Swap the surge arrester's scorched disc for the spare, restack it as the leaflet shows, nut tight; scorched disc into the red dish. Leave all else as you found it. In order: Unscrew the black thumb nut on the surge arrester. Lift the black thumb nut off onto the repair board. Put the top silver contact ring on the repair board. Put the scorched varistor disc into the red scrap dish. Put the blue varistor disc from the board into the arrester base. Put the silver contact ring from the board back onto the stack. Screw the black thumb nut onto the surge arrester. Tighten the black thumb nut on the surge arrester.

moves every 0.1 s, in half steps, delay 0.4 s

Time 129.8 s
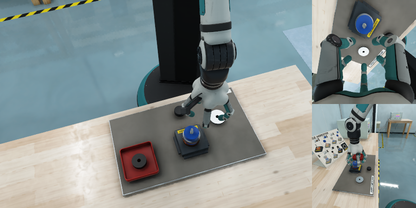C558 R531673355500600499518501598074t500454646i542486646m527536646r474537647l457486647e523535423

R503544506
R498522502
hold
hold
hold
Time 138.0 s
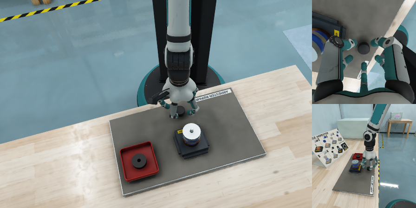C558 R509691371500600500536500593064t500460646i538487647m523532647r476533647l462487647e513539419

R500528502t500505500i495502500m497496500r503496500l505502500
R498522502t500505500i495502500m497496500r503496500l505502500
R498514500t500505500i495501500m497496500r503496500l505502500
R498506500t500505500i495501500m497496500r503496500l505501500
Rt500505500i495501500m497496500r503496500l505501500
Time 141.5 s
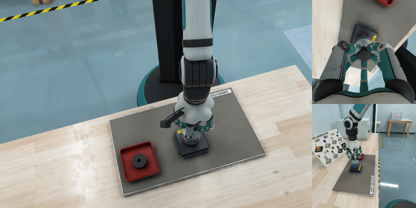C558 R518673343499600500529500596032t500476646i523492647m514519647r486519646l477492646e518540417

R498506500
R498510500
R498514502
R498514502
R498512502
R498506502
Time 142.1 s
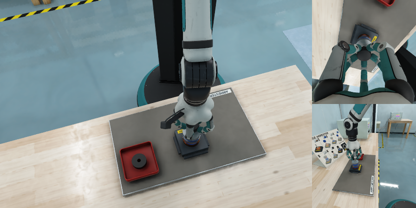C558 R517674343499600500529500596032t500476646i523492647m514519647r486519646l477492646e518541417

hold
Rt500513493i481506490m490484490r509486491l518504491
Rt500512495i483505492m491486492r508488493l515503493
R498498502500502498500i484505492
R498498502500512498500t500511495m492487493
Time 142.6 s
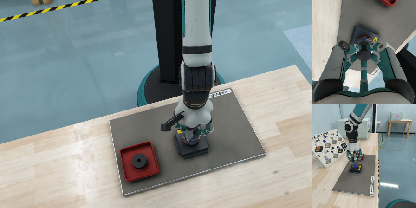C558 R517677343499600500529500596032t500476646i523492647m514519646r486519646l477492646e518543415

R498500502500524500500i485505492l514503493
R498500502500542500500r507489494
R498498502500560500500t500512494i484506492m491487493r507488493l515503493
R498498502500582500500t500513494i482506491m490486492r509487492l517503492
R498500502500596500500t500512494i484506492m491487493r508488493l515503493
R498500502500602498500t500513494i482506491m490485492r509487492l517503492
R498498504500604498500t500515493i480507490m489484490r510485491l519504491
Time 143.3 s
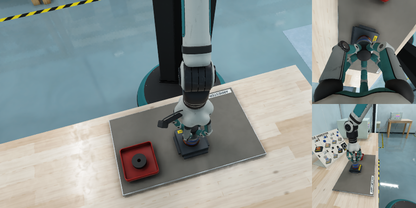C558 R517677343500600500545500589032t500475647i523492647m515519646r486519646l477492646e517543415

R498498504500604500500i480507489l519504490
R498500504500604500500
R498500504500604500500l520504490
R498498504500604500500
R498498504500604500500
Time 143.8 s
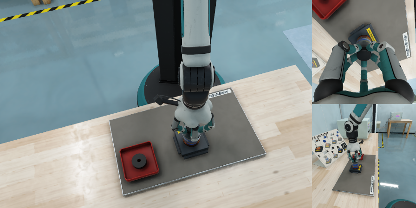C558 R517677343500600500597500523032t500476646i523492646m514519646r486519646l477492646e517543415

R498498504500604500500
R499498506500604500500
R499500506500604498500
R499500506500604498500
R501498506500604500500i481505490m490483490r512485490
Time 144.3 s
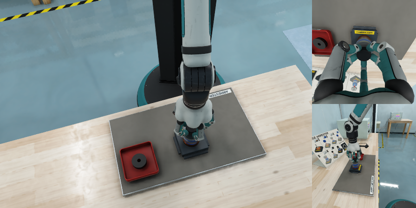C558 R517678343500600500574500433032t500476646i523493646m514519646r486519646l477492646e517543415

R501498506500604500500
R501500506500604500500
R500500504500604498500
R500498504500602498500
R500498504500602500500
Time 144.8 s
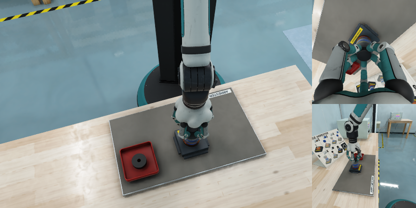C558 R517678343500600500487500401032t500476646i523493646m514520646r486519646l477492646e517543415

R502500504500604500500
R502500504500604498500
R500498504500604498500
R500498502500604500500r510483490
R500498502500604500500
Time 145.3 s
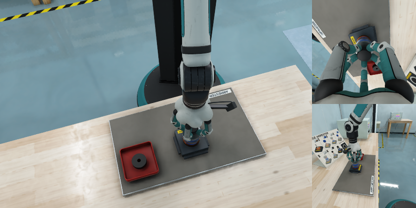C558 R517678343500600500411499454032t500476646i523493646m515520646r486520646l478493646e517543415

R500498502500604498500
R500498502500598498500
R500498502500590500500
R500498502500572500500
R500498502500552500500
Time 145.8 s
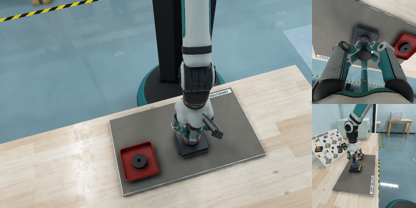C558 R517678343500600500412500547032t500476646i523492646m515520646r487520646l478493646e518543415

R500498502500530500500
R500498502500512500500
hold
Rt501514492i481507489m488484489r509484490l519502490
Rt501513493i482507491m489485491r508485492l517502492
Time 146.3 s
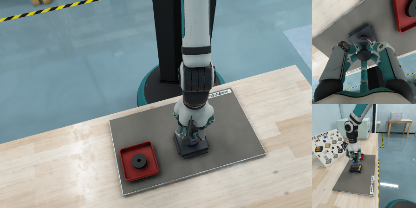C558 R517678343500600500466500594032t500476646i523492646m515519646r487519646l478493646e517543415

Rt500506498i492503497m495493497r504493497l508501497
Rt500500501i500499500m501500500r500501500l500501500
R500500502500496500500m501500500l499500500
R500500502500492500500t500500499i500500499m501500500r500501500
R500500502500484500500t500499499i500500499m500500499l499500500
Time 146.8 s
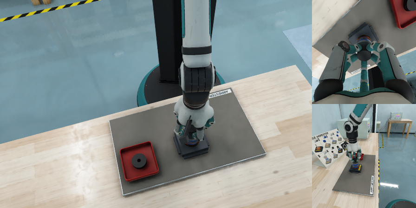C558 R517678343500600500472500596032t500476646i523492646m515519646r487519646l478492646e518543415

R498500502500474498500t500498499i501499500m501501500r499501500l498500500
R498498502500456498500t500495500i504498500m503504500r497504500l495499500
R498498502498434500500m503504500
R498498502498416500500t500497500m501503500
R498498502500402500500i501500500m500501500
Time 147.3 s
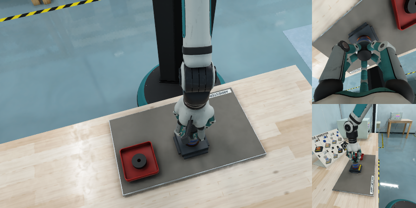C558 R518678343499600500466499594036t500474647i526492647m516521647r486521647l476492647e518543415

R498496502500396500500
R498498502500394500500r499500500
R498498502500394500500
R498498502500394500500
R498498502500394500500
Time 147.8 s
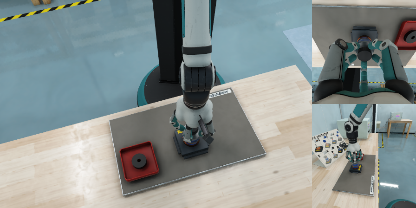C558 R518678343500600500416500554045t500469647i529490647m518525647r483525647l472491647e518543415

R498498502500394500500
R498498502500394500500
R498496502500394500500
R498496502500394500500
R498498502500394500500
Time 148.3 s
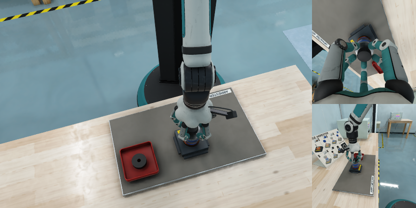C558 R518678343500600500408500460045t500469647i529490647m518525647r482525647l471491647e518543415

R498498502500394500500
R498498502500394500500
R498498502500394500500
R498498502500394500500
R498498502500394500500
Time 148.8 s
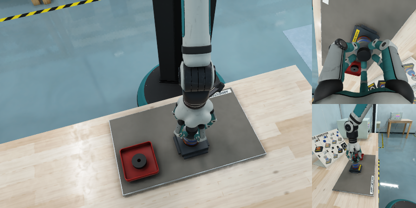C558 R518678343500600500483500401045t500469647i529490647m518525647r482525647l471491647e517543415

R498498502500394500500
R498498502500394500500
R498498502498394500500
R498498502498394500500
R498498502500394502500
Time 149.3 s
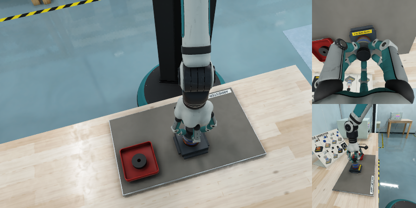C558 R518678343500600500573500432045t500469647i529490647m518525647r482525647l471491647e517543415

R498498502500394502500
R500498502500394500500
R498496502500398500500
R498496502500406500500
R498498504500422500500
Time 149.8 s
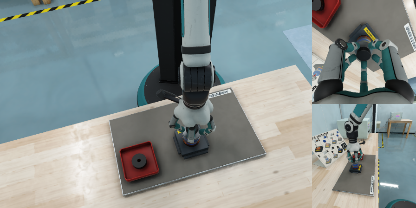C558 R517678343500600500597500524045t500469647i529490647m518525647r482525647l471491647e517543415

R498498502500444500500
R498498502500466500500
hold
hold
hold
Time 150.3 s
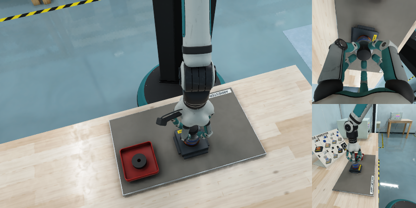C558 R517678343500600500543500590045t500469647i529490647m518525647r482525647l471491647e518543415

R498498502500502498500t500504500i496501500m498497500r502497500l504501500
R498498502500506498500t500505500i495502500m497496500r503496500l505501500
R498498502500510500500t500505500i495502500m497495500
R500498502500518500500t500505500i494502500m497495500r503496500l505502500
R500498502500536500500t500500499i497501500m497495500r503496500l505502500
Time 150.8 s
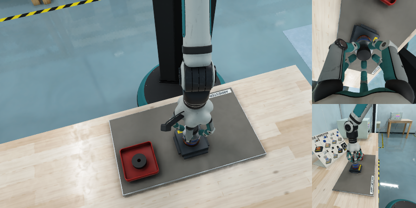C558 R517678343500600500529500596045t500469647i529491647m518525647r482524647l471491647e518543415

R498498502500556500500t500499500i499500499m499499500r503496500l500500499
R498498504500578500500t500503499i496502498m498498499r501499499l503500499
R498500502498596500500t500509497i489505495m493492495r505493496l510503495
R498498502498604500500t500515494i482507491m489487491r509488491l518505491
R498498502500604500500t500516492i478507488m487483488r512483489l522506488
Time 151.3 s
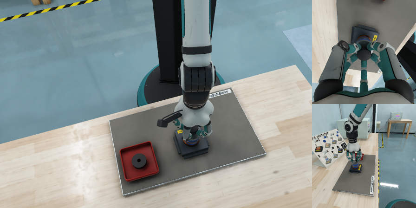C558 R518677343500600500549500587035t500473647i525491648m515520648r486520647l476493648e517543415

R498498502500604500500i479506489m488483489
R498496504500604498500r511484490
R498496504500604498500i480506490m488484490
R498496504500606500500l521505489
R500496504500606500500
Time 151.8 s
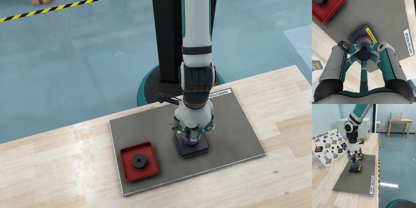C558 R517678343500600500599500516031t500475647i523493647m514519646r487519646l477493646e518543415

R500496504500604500500
R498496504500604498500
R498496504500604498500
R500496504500604500500
R500496504500604500500
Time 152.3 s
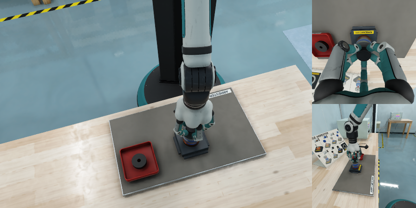C558 R517678342500600500569500427031t500475646i523493647m513519646r486519646l477493647e518543415

R500496504500606498500t500514493i480504490r511483489
R500496504500606498500
R500496504500604500500
R500496504500604500500
R500496504500604498500
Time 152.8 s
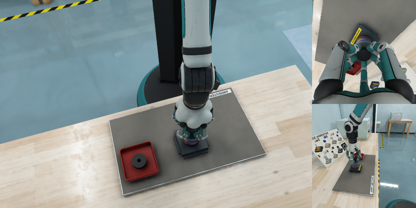C558 R517678342499600500479500402032t500476646i523493647m513519647r486519646l477493646e518543415

R500496504500604498500
R500496504500604500500
R502496504500606500500
R502496504498606500500
R500496504498604500500
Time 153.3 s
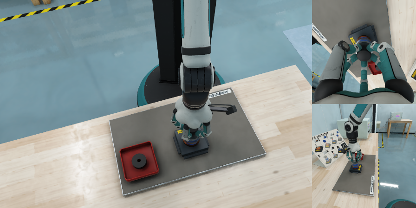C558 R517678343500600500408500462032t500476646i523493647m514519647r486519646l477493646e517543415

R500496504500604498500i479503489m488483489r509482489
R500496502500598498500
R500496502500590500500
R502496502500574500500
R500496502500552500500
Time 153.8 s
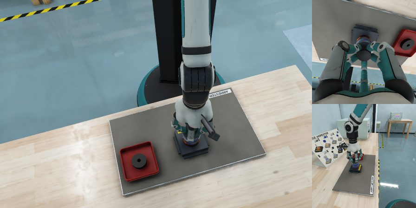C558 R517678343500600500417500555031t500476646i523493647m514519647r487519646l477494646e518543415

R500496502500530500500
hold
hold
Rt500513494i481504490m488486490r508484491l519504490
R500496502500498500500t500506497i491502496m494493496r504493496l509502496
